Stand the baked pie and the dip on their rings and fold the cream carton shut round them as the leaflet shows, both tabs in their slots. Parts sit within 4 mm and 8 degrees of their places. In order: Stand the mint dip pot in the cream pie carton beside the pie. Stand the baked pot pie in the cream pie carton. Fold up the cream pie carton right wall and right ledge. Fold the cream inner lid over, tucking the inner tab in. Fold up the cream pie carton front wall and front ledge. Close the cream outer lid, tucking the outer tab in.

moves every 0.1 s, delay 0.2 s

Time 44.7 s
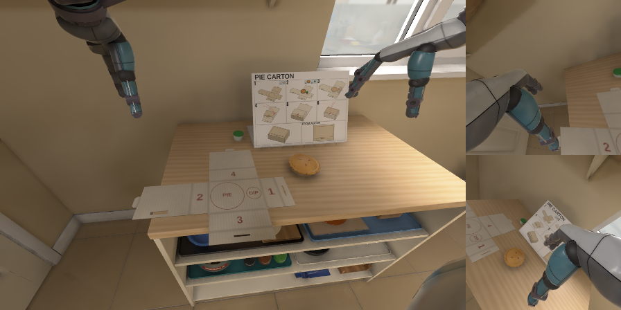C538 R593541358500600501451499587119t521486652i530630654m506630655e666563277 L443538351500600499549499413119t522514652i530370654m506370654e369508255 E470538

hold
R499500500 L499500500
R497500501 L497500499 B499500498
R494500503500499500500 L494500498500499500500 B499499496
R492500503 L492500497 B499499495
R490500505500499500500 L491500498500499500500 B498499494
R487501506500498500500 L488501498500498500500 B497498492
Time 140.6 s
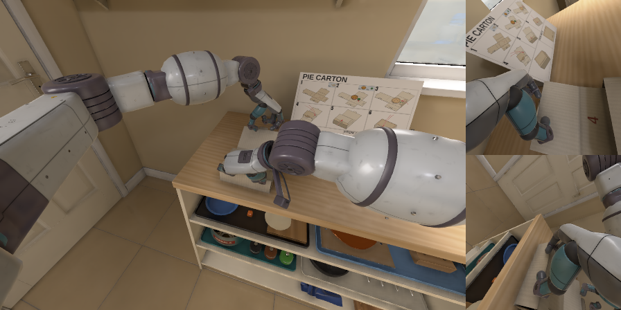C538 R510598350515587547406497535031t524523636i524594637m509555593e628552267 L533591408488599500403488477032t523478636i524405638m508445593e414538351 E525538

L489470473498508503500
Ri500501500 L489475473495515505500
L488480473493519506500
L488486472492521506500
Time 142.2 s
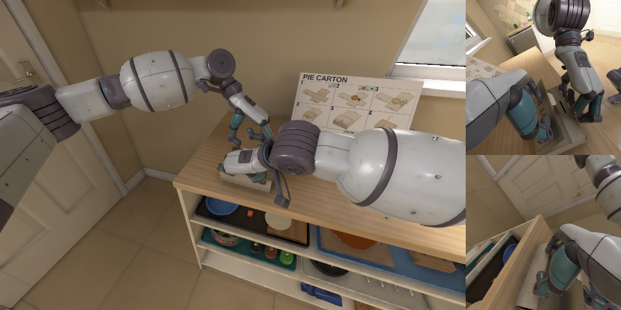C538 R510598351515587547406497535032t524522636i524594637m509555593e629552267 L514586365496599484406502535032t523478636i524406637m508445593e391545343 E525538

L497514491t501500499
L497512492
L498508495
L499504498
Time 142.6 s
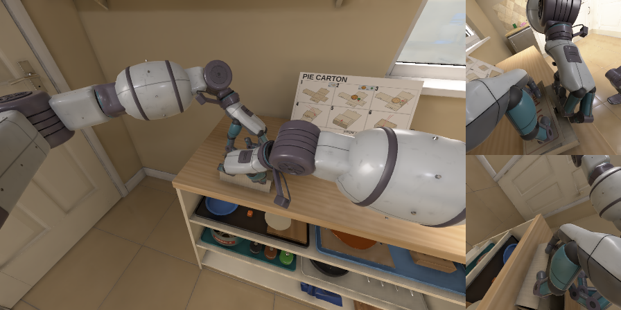C538 R510598351515587547406497535032t524522636i524593637m509555593e628552267 L512592361496598483406502535032t524478635i524406637m508445593e388547341 E525538

Ri500501500 Lt500500501
Li500500501
hold
R500500499
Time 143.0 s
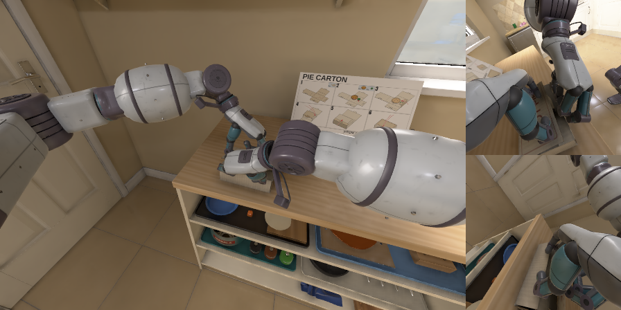C538 R510598350515587547406497535032t524522636i524594637m509555593e628552267 L512593361496598483406502535032t524478636i524406637m508445593e388548341 E525538

L500501500
R499500498
hold
hold
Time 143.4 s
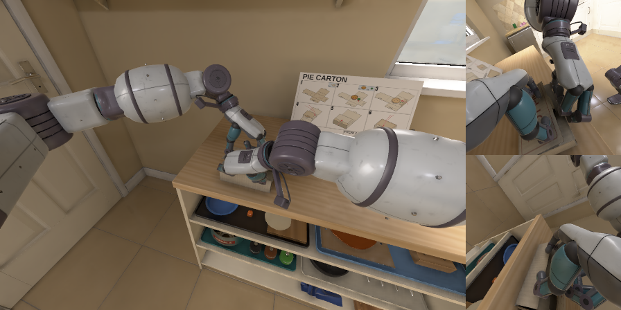C538 R510598350515587547406497535032t524522636i524594637m509555593e628552267 L512593361496598483406502535032t524478636i524406638m508445593e388548341 E525538

hold
R500501499 L500502500
L500503500
R500500499 L500504499i500500499
L500504499i499500499
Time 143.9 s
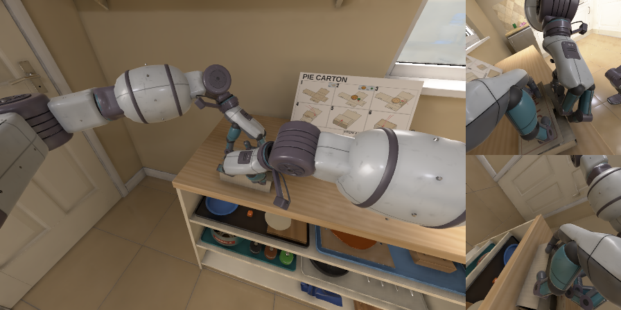C538 R510598350515587547406497535032t524522636i524594637m509555593e628553267 L512593361496598483406502535032t524478636i524406638m508445593e388548341 E525538

R500500500 L500504500
L500503500i500500501
R500500502 L500503500
L500503499
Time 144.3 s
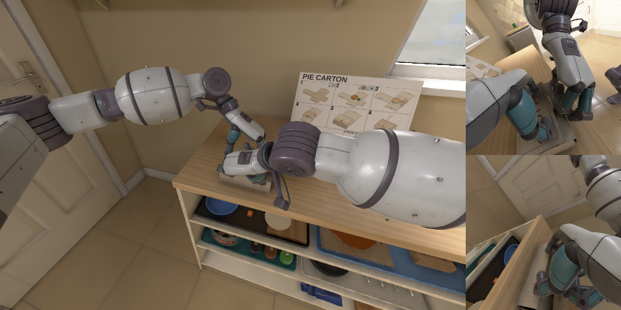C538 R510598349515587547406497535032t524522636i524594637m509555593e628553267 L512595360496598483406502535032t524478636i524406637m508445593e387549341 E525538

R501500502t500500499 L500504500
R501500502 L500504500t500500499i500500499
L500503500
hold
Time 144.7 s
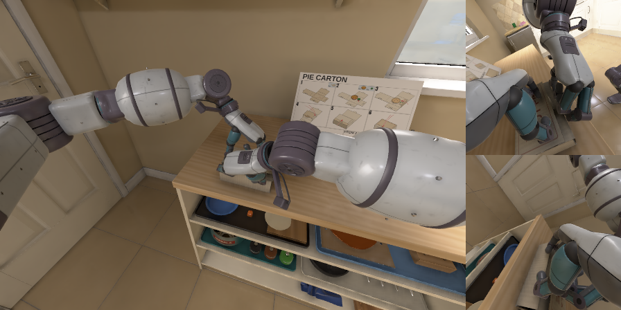C538 R510598350515587547406497535032t524522635i524594637m509555593e628552267 L512596360496598483406502535032t524478636i524406638m508445593e387549341 E525538

Rt500500501
hold
hold
R500500501 Lt499500501
R501500502 L500501501
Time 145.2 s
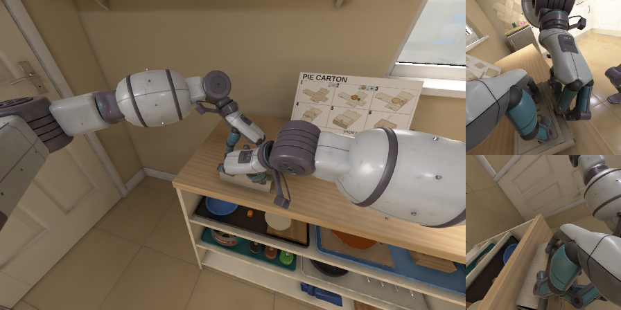C538 R510598350515587547406497535032t524522636i524594637m509555593e628552267 L512596360496598483406502535032t524478635i524406637m508445593e387549341 E525538

L500502501
R501500502 L500503501
L500504500
Ri500499500 L500506500t501500500
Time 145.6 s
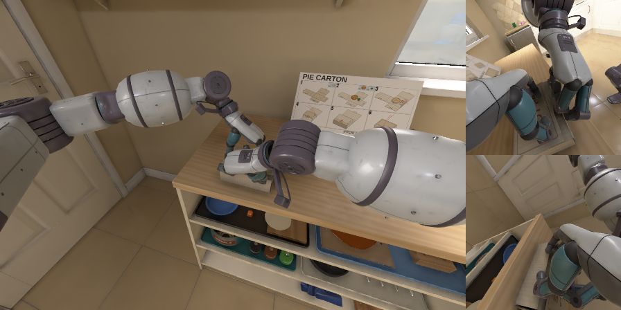C538 R510598351515587547406497535032t524522636i524594637m509555593e628552267 L512597360496598483406502535031t523477636i524406637m508445593e387549341 E525538

L501507500t501500501
R500501501 L501507500
Rt499500500i499500501 L501506500
hold
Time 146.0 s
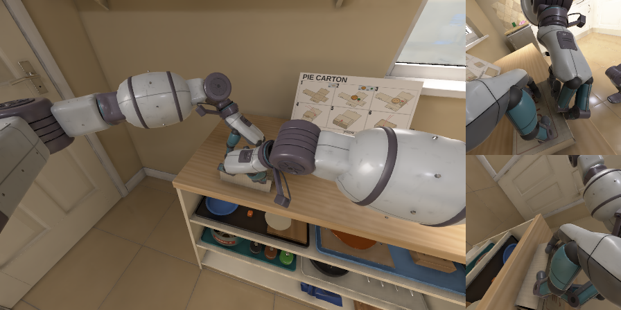C538 R510598351515587547406497535032t524522636i524593637m509555593e628552267 L512598361496598483406502535031t524477635i524406637m508445593e388550341 E525538

hold
R499499496 L500500500e497495499
R497497491 L500494500t499501502e499494500
R497490490 L501488504
R500482491500502500500i500500499 L501483508500498500500t499500500
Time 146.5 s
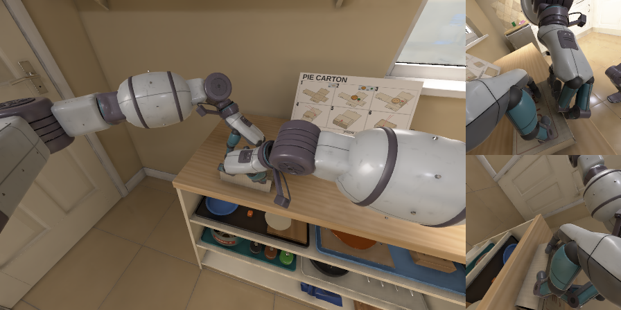C538 R510598349515587547406497535032t523522636i524594638m509555593e629552267 L512597361495598483406501535031t524477636i524406637m508445593e387548341 E525538

R508475492499507502500 L495479512501493500500t500500499
R516471491498512504500t500498503i500502502e511487489 L486476515501488500500t500501502i499498503
R527473492497519506500t498494509i498506509e514489484 L474475514502483501500t497505508i498495509
R535477494496524507500t498492514i498507513e517493480 L466477511503479501500t497508513i498494513
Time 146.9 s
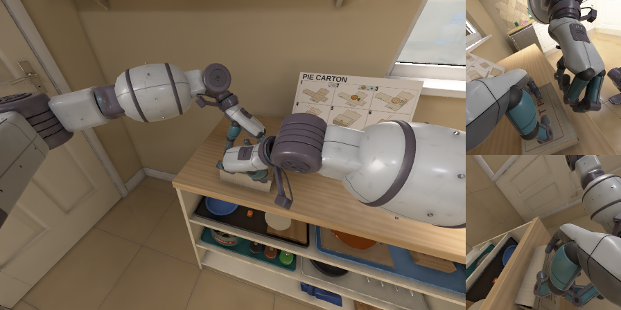C538 R511590345516588546409495541032t523522636i524594637m509555593e631548264 L510590364496599484404501528032t523478636i524406637m508445593e385545339 E525538

R540480495495526508500t499492513i499506513e516497479 L462479509503476501500t499507513i499495513
R541480496495527508500t501490509i499510508e516495479 L461480509503475501500t502508509i499492509
R542481497496528508500t503491504i500507504e514494480 L461480509503475502500t504511504i500489504
R542481497496527508500t502490501i500512501e512492481 L461480509503476502500t501512502i500487501
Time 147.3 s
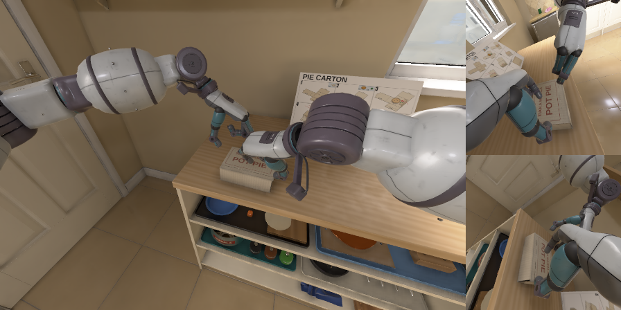C538 R527580342519592534429489570046t522513651i522603652m509555593e638546255 L496580370500599487400499497045t521487650i522398652m508445593e368540329 E525538

R540483496496526508500t500488500i500512500e511492482 L463481508503477501500t502512501i500488500
R538484496496525507500t500488500i500513500 L466483508502478501500t501513500i500488500
R529487497496519505500t498490500 L474487506502483501500t498511499i500493500
R518492499497512503500t498489499i500509499 L483492504502489501500t497511498i500491498
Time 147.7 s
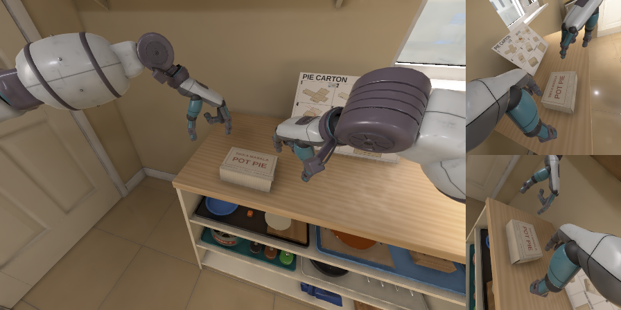C538 R544572340518596521463486592067t523500653i521618654m509555593e644543246 L480572374502600491408498462066t524500654i521382655m508445593e355537317 E525538

R509497501499506501500 L492496503
L498499502500499501500
hold
Rt500499500
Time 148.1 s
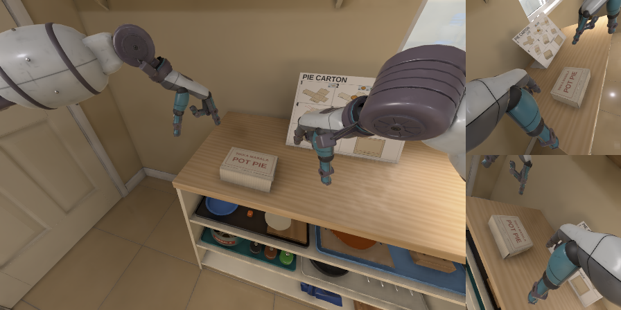C538 R551569339516597516479488597084t521487652i521628653m509555593e645543244 L474569376502600493414498449084t522513652i521372653m508445593e353536314 E525538

hold
hold
hold
hold
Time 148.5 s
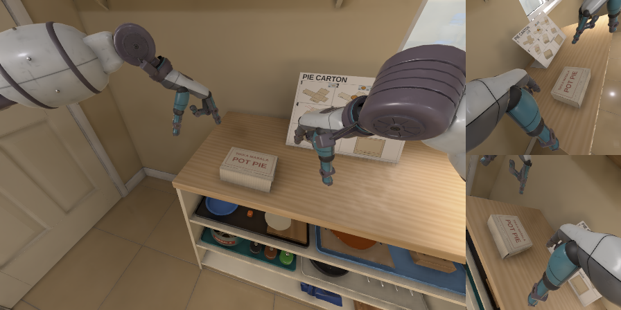C538 R551569339516597516479488597085t521486652i521628653m509555593e644542245 L474569376501600493414497449085t522513652i521371653m508445593e353536314 E525538

hold
hold
hold
hold
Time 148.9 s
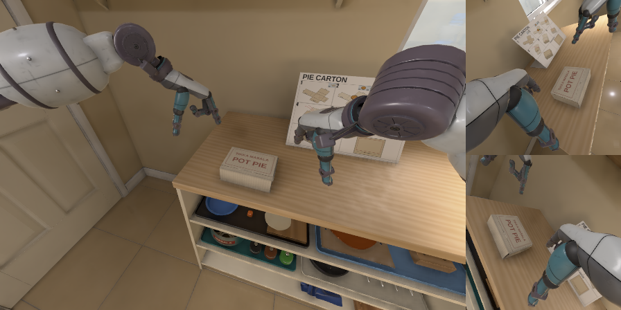C538 R551569339516597516479488597085t521486652i521628653m509555593e644542245 L474569376501600493414497449085t522513652i521371653m508445593e353536314 E525538

hold
hold
hold
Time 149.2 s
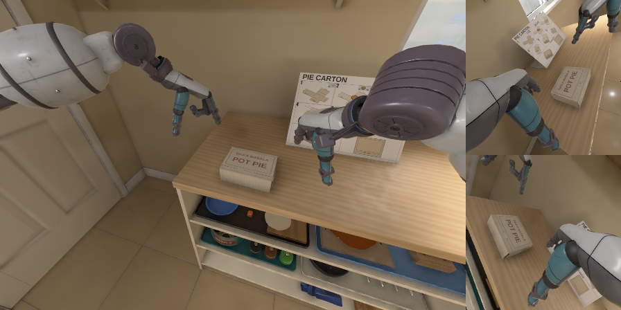C538 R551569339516597516479488597085t521486652i521628653m509555593e644542245 L474569376501600493414497449085t522513652i521371653m508445593e353536314 E525538

hold
hold
hold
hold
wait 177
done
